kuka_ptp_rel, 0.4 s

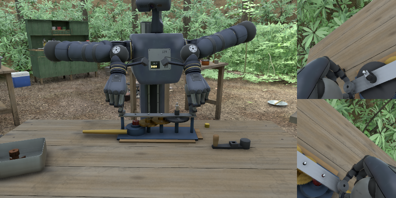R joints 96 59 -96 122 57 -80 80, 517 -237 94, -1 0 -100, 98 -21 -1, 9, tips 12 30 124, 15 63 125, 7 44 63, -10 43 56, -22 41 51. L joints 107 21 -110 100 -114 67 -96, 571 18 96, -1 1 -100, -100 6 1, 9, tips 14 -31 124, 15 -64 125, 7 -45 62, -10 -42 56, -22 -42 51. Torso joints 582. Base. Camera 1305 -274 360, -95 17 -27, 18 98 -1

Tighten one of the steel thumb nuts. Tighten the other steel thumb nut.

R: PTP_REL {A1 1.70, A2 -12.13, A3 -1.82, A4 -7.93, A5 7.12, A6 -21.49, A7 34.60}
R: GRIP(0.0)
L: PTP_REL {A1 -3.20, A2 7.12, A3 2.94, A4 -4.16, A5 18.27, A6 -18.21, A7 -51.69}
L: GRIP(0.0)
SET_torso({t1 -3.0})
SET_base({forward 0.0, left 0.0, turn_left -0.06})
